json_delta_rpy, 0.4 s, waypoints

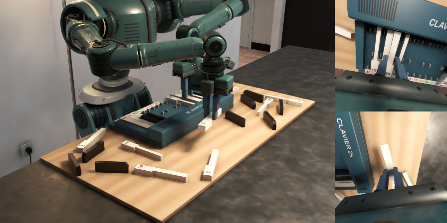R 552 -189 107, 0 -1 -100, 98 18 0, 15. L 338 -10 71, 2 0 -100, -1 -100 0, 21. Base. Camera 1138 -1120 587, -57 72 -40, 78 62 -1

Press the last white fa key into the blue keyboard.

{"right": {"position": {"x": 0.3, "y": 0.2, "z": -0.3}, "rotation": {"roll": 0.1, "pitch": -0.1, "yaw": 0.7}, "grip": 0.00}, "left": {"position": {"x": -0.1, "y": -2.9, "z": 0.1}, "rotation": {"roll": 0.4, "pitch": 0.7, "yaw": 0.3}, "grip": 0.00}, "base": {"forward": -0.2, "left": 0.2, "turn_left": 0.0}}
